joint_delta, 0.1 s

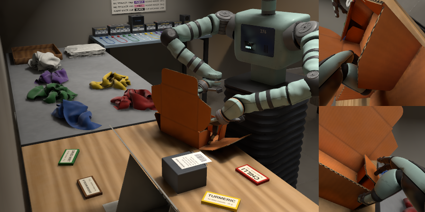R joints 83 36 -120 126 136 127 -80, 416 -114 75, 48 5 -88, 87 -20 46, 77, tips 11 8 105, 21 112 90, 2 83 107. L joints 58 48 -77 93 69 -30 -15, 502 93 15, 35 1 -94, -18 98 -5, 0, tips 12 -22 104, 17 -32 101, 4 -33 101. Torso joints 281. Base. Camera 1447 1009 686, -57 -74 -37, -79 62 -2

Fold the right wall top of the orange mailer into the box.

R496503504498507490503485t505523498i500502498m503506495 L498500500498500504498500t506474490i498511493m502514488 B500500500
